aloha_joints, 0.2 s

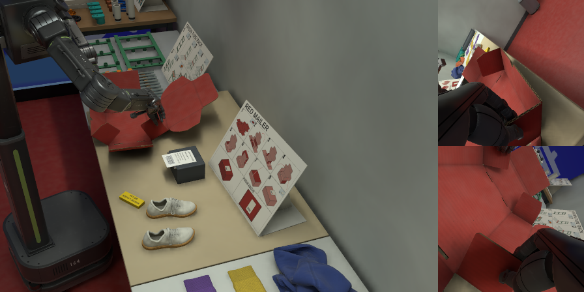R joints 13 69 -51 101 87 -25 -67, 414 -306 84, 28 -10 -96, 33 95 -1, 0, tips 14 35 103, 18 44 106, 4 43 105, -10 38 102, -24 40 92. L joints 53 36 -107 113 45 -31 -24, 298 -5 76, 24 -8 -97, 33 95 0, 0, tips 13 -33 104, 18 -43 105, 3 -41 105, -11 -40 102, -23 -39 91. Torso joints 873. Base. Camera -369 -1810 1241, 47 64 -60, 82 -57 4
[0.922, 0.621, -1.860, 1.970, 0.780, -0.545, -0.419, 0.00, 0.013, -0.033, 0.104, 0.018, -0.043, 0.105, 0.003, -0.041, 0.105, -0.011, -0.040, 0.102, -0.023, -0.039, 0.091, 0.231, 1.209, -0.885, 1.769, 1.525, -0.443, -1.176, 0.00, 0.014, 0.035, 0.103, 0.018, 0.044, 0.106, 0.004, 0.043, 0.105, -0.010, 0.038, 0.102, -0.024, 0.040, 0.092, 0.873, 0.000, 0.000, 0.000]

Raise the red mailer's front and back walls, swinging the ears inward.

[1.073, 0.524, -1.947, 1.845, 1.219, -0.529, -0.585, 0.00, 0.020, -0.075, 0.075, 0.015, -0.021, 0.092, 0.004, -0.029, 0.098, -0.010, -0.036, 0.100, -0.023, -0.039, 0.091, 0.075, 1.247, -0.833, 1.882, 1.088, -0.250, -0.876, 0.00, 0.017, 0.072, 0.077, 0.015, 0.015, 0.089, 0.005, 0.032, 0.098, -0.010, 0.035, 0.100, -0.023, 0.040, 0.092, 0.873, 0.000, 0.000, 0.000]
